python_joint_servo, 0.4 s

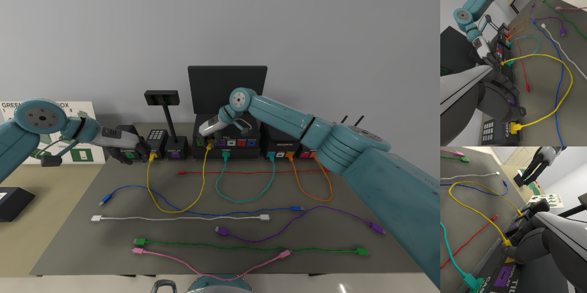R joints 82 11 -75 65 95 -62 -51, 555 39 112, 14 3 -99, -8 100 2, 7, tips 22 39 123, 16 63 127, 5 60 126. L joints 43 60 -25 114 89 -79 -33, 443 269 153, 10 4 -99, -35 94 0, 26, tips 15 -26 124, 21 -68 126, 4 -67 126. Torso joints 312. Base. Head 0 46. Camera 144 1 520, 70 0 -71, 0 -100 0
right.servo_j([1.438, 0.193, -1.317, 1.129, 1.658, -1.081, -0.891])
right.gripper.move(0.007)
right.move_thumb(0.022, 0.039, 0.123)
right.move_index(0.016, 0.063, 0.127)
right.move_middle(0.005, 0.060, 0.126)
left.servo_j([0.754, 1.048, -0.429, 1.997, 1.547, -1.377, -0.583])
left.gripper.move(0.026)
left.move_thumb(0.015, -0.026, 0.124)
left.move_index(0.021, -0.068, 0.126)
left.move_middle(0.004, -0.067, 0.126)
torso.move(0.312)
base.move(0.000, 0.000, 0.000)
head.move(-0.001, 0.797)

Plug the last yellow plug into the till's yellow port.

right.servo_j([1.442, 0.195, -1.309, 1.080, 1.654, -1.082, -0.931])
right.gripper.move(0.000)
right.move_thumb(0.020, 0.065, 0.110)
right.move_index(0.019, 0.035, 0.115)
right.move_middle(0.005, 0.049, 0.121)
left.servo_j([0.765, 1.037, -0.437, 1.987, 1.541, -1.384, -0.582])
left.move_middle(0.004, -0.068, 0.126)
head.move(0.001, 0.797)
